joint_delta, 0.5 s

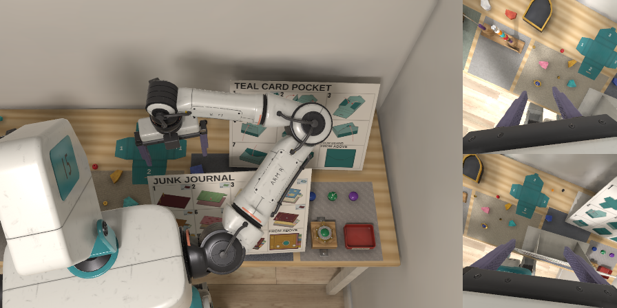R joints 119 49 -90 123 -62 97 -104, 328 -178 1105, 0 0 -100, 0 -100 0, 128. L joints 96 48 -83 131 -80 96 -74, 325 164 1010, 1 0 -100, 38 -92 0, 66. Torso joints 384. Base. Camera -191 -219 2151, 43 -8 -90, -20 -98 -1

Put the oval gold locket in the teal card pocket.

R502499501499502502500500 L383525383551308404703500 T499
